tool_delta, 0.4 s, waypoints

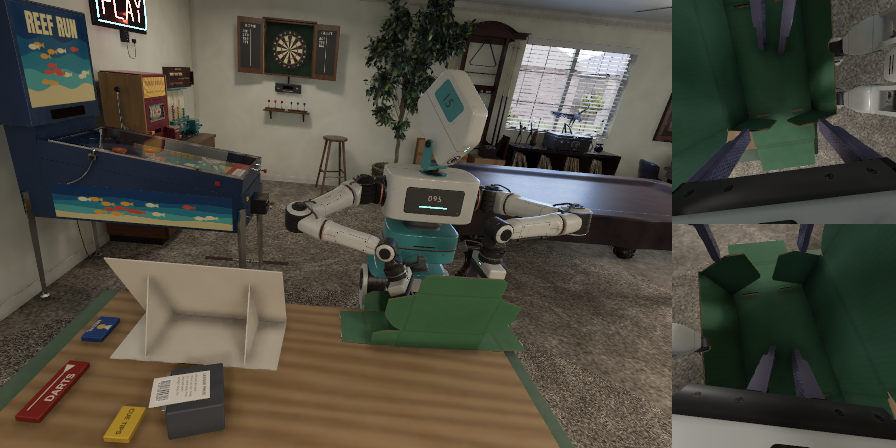R 319 700 943, 48 86 -18, -35 0 -94, 30. L 484 627 947, 0 100 1, -3 -1 100, 126. Base. Camera 1548, 3 38 92, 100 -9 0

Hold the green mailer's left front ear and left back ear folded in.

R494499509501499500500 L500492503501499500500 B500500500
